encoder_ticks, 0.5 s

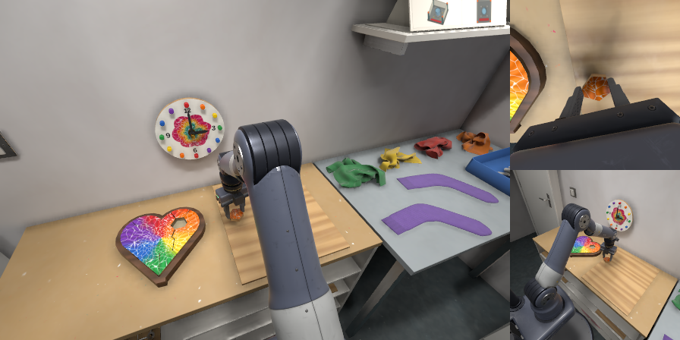R joints -1 47 76 0 58 -12, 572 6 65, -1 0 -100, 21 -98 0, 48. Torso joints 472. Base. Camera 22 125 710, 73 -26 -63, -34 -94 0
2040,2585,2909,2047,2703,1917,48,472,0,0,2048

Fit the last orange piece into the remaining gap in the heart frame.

1978,2590,2870,2046,2736,1621,38,472,0,0,2048
